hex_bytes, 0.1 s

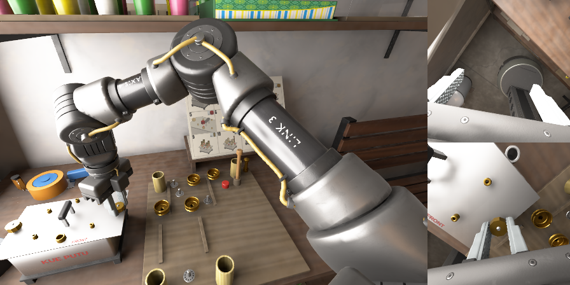R -249 412 352, 0 100 0, 31 0 95, 26. L -502 260 -57, 0 100 0, 76 0 65, 110. Base. Head -34 32. Camera 542, 0 52 85, 100 0 0

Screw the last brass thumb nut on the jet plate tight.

8008008007FF800A77FFF800800800800800800000800800800800800
